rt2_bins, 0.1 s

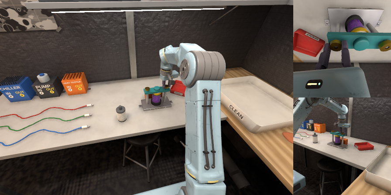R 626 -77 985, 0 1 -100, -23 97 1, 29. Base. Head -12 40. Camera 23 167 1426, 75 -16 -64, -21 -98 0

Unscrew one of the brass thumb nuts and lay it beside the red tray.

0 126 127 128 127 128 169 255 128 128 128 128 128
